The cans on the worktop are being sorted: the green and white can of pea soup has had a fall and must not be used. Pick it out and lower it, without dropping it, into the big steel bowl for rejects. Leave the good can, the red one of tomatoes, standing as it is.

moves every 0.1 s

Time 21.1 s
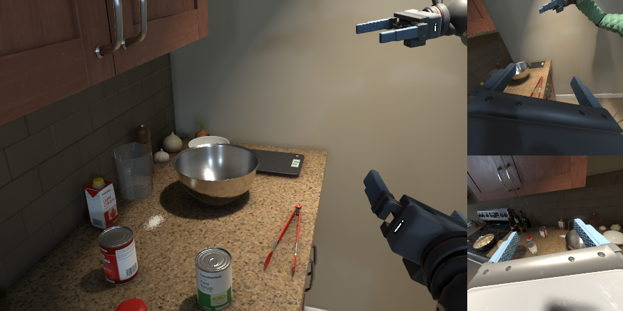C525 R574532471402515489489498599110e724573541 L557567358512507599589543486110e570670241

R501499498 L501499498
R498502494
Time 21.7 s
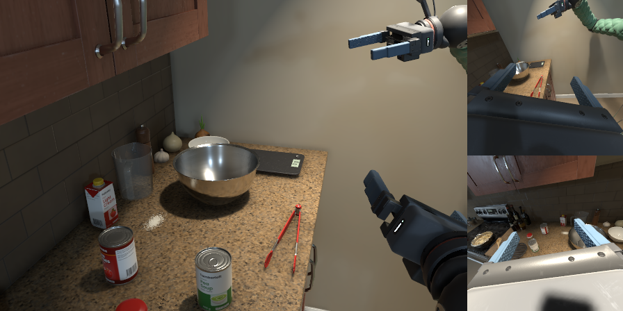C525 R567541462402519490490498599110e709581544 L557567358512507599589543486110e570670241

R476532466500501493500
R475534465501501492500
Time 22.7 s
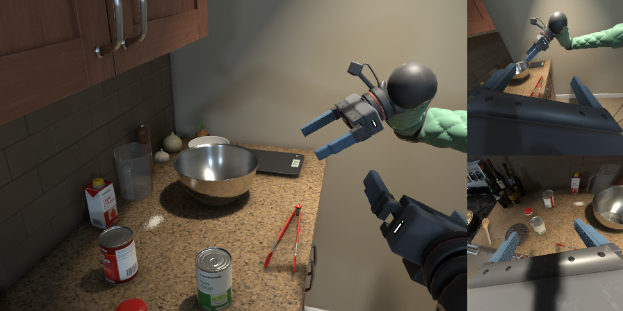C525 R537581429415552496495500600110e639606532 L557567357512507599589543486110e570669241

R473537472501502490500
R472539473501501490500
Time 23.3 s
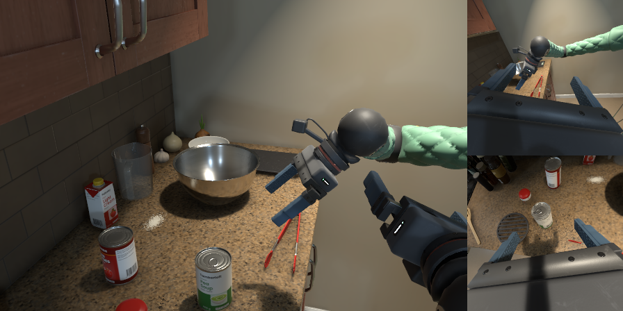C525 R517607414428569499499500600110e616616516 L557567357512507599589543486110e570669241

R469539484501501493500
R471536488500501494500e483519478
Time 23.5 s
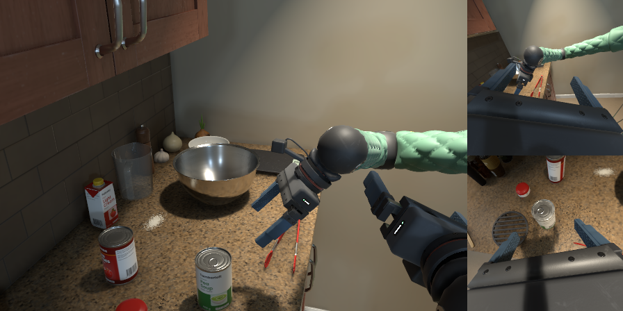C525 R510616411432573500500500600110e611618511 L557567357512507599589543486110e570669241

R475531492500501496500
R481525495500500498500
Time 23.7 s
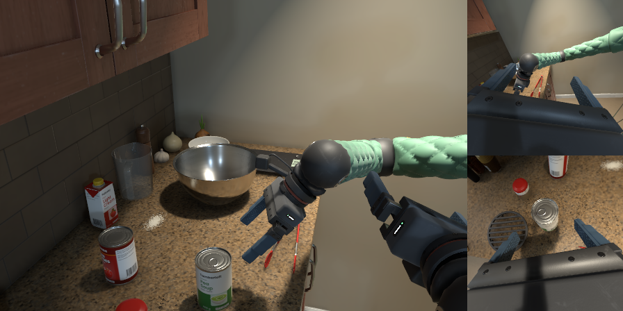C525 R505621410434575500500500600110e608622508 L556567357512507599589543486110e570669241

R486517498
R492509500
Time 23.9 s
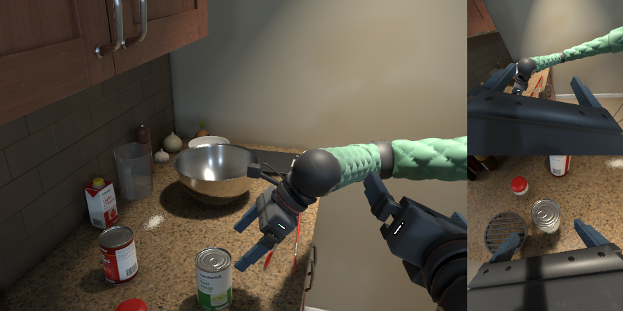C525 R502625409434575500500500600110e608624506 L557567357512507599589543486110e570669241

hold
hold
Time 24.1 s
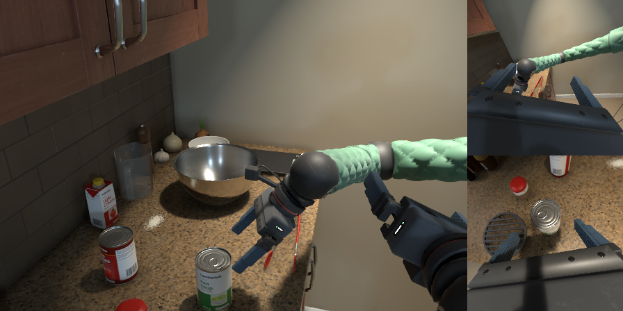C525 R501627409434575500500500600110e607624506 L557567357512507599589543486110e570669241

R501498500
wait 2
R502497501
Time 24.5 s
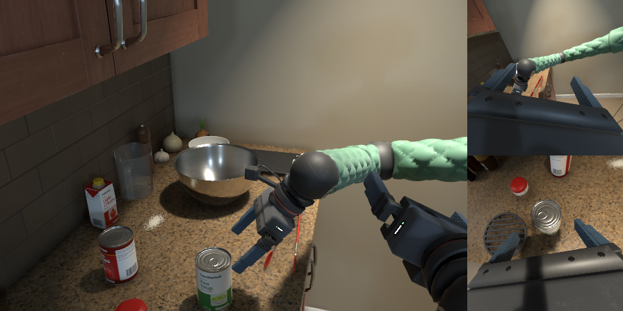C525 R501626409434575500500500600110e607624506 L557567357512507599589543486110e570669241

hold
hold
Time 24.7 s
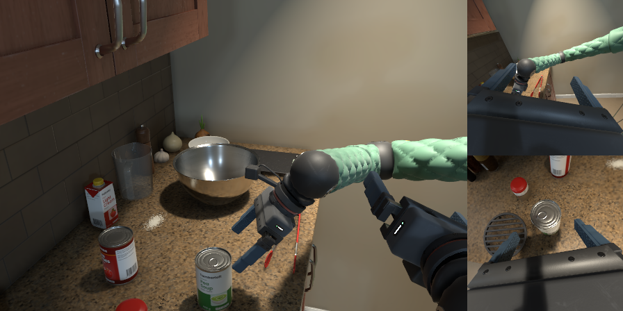C525 R501626409434575500500500600110e607624506 L557567357512507599589543486110e570669241

R501500500
R494506501
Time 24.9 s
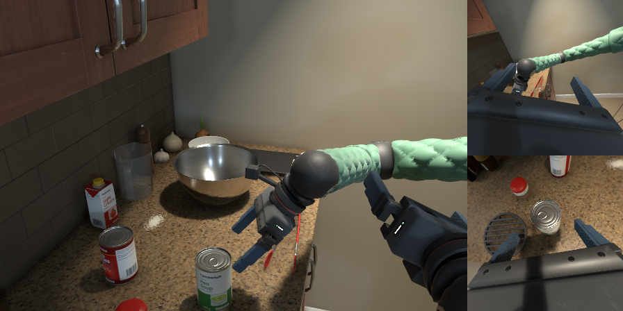C525 R501626409434575500500500600110e607624506 L557567357512507599589543486110e570669241

R487515503
R479523503
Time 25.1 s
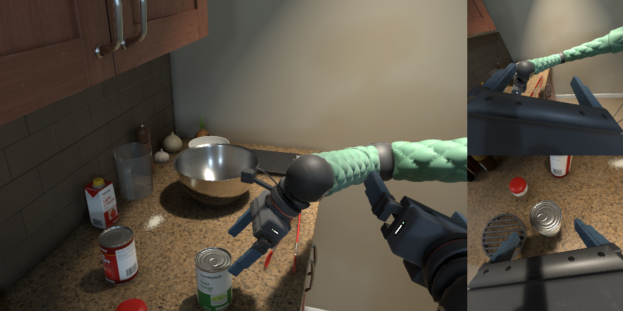C525 R498629410434575500500500600110e607625505 L557567357512507599589543486110e570669241

R475528502
R477527501
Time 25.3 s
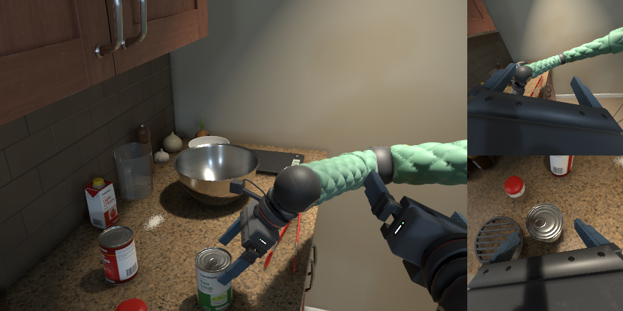C525 R492636410434575500500500600110e606627503 L557567357512507599589543486110e570669241

R482521501
R487515500
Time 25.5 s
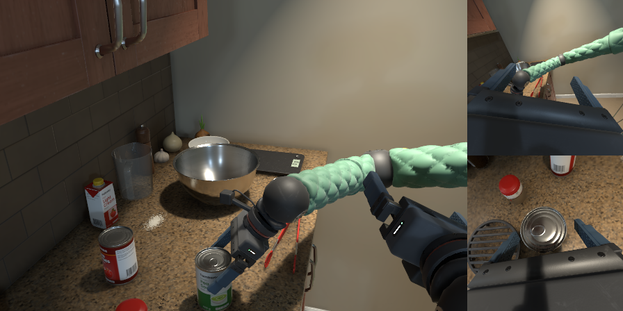C525 R488641410434575500500500600110e606629502 L556567357512507599589543486110e570669241

R492510500
R497504501
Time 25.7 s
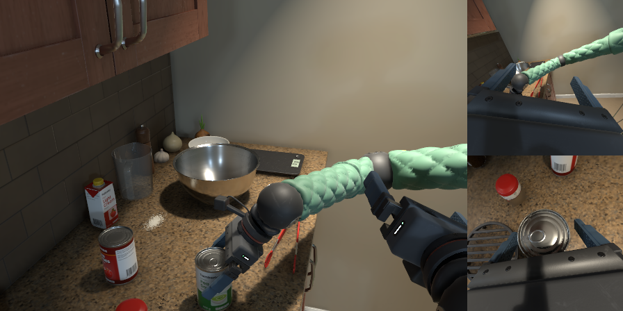C525 R485644410434575500500500600110e605630501 L557567357512507599589543486110e570669241

R500500501
R501498501
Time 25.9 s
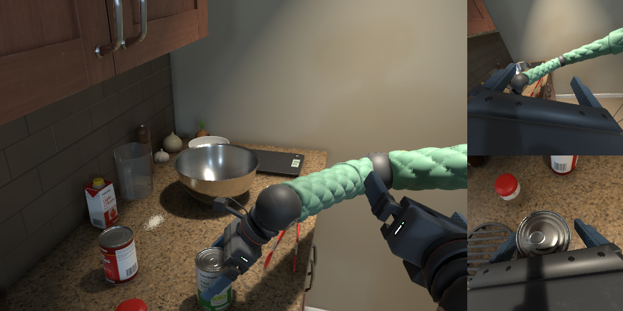C525 R485644410434575500500500600110e605630500 L557567357512507599589543486110e570669241

R501498501500500499460
R501498501500500499460
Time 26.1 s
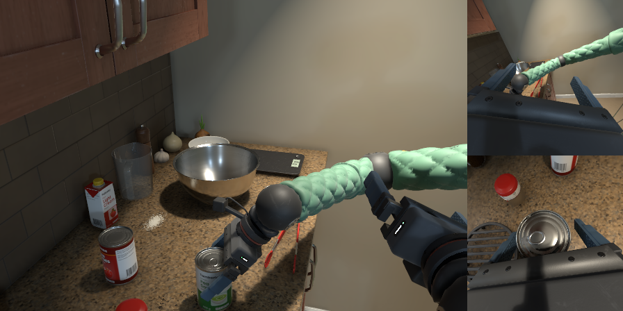C525 R485644410434575500500500600110e605630500 L557567357512507599589543486110e570669241

R501498500499500500460
hold
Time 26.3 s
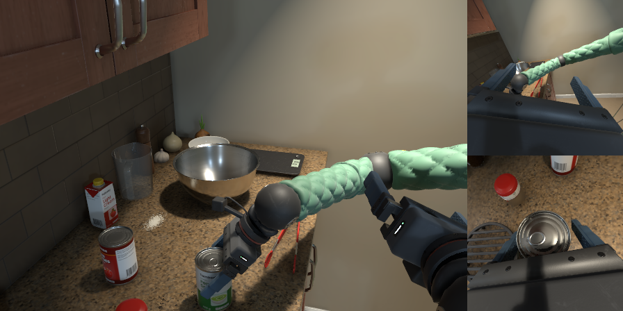C525 R485644410435576500500500600089e605630500 L557567357512507599589543486110e570669241

R501499501500500500460
R501498501500500500490
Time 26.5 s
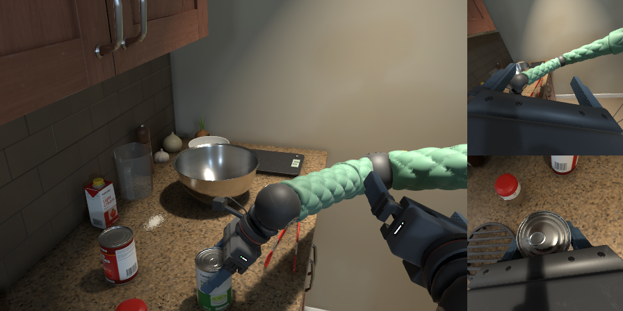C525 R485644410435576499500500600075e605630500 L557567357512507599589543486110e570669241

R502498501500500500490
R502498501501501500490
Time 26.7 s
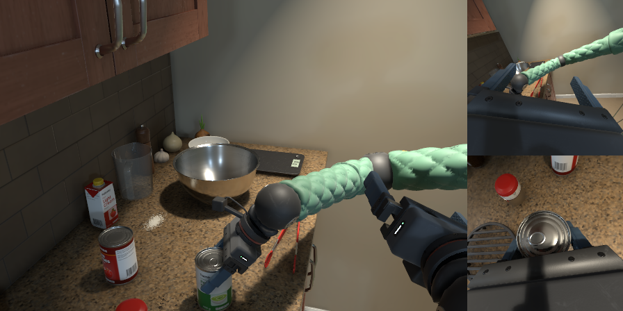C525 R485644410434576499500500600075e605630500 L557567357512507599589543486110e570669241

hold
R501498501500500500500
